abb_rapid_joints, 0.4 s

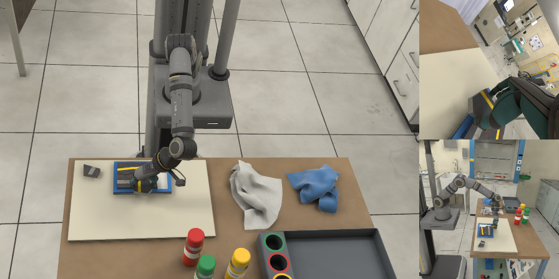R joints 18 36 17 86 -51 71 101, 509 -154 71, -16 -1 -99, 8 -100 0, 29, tips 13 11 105, 12 69 105, 5 37 53. Torso joints 536. Base. Camera 1385 -203 1302, -65 17 -75, 10 99 13
MoveAbsJ [18.4,36.1,17.0,86.3,-51.4,71.2,100.8], vmax, fine, tool0;
g_MoveTo 29.2;
Set_thumb [12.7,11.1,104.6];
Set_index [12.1,68.7,105.3];
Set_middle [5.3,37.3,53.4];
Set_torso [535.8];
Set_base [0.0,0.0,0.0];

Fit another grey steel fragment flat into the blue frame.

MoveAbsJ [16.8,41.2,15.2,77.0,-34.0,94.1,129.6], vmax, fine, tool0;
g_MoveTo 14.3;
Set_thumb [13.4,25.2,102.5];
Set_index [13.5,55.2,103.6];
Set_middle [5.3,36.9,53.6];
Set_torso [535.0];
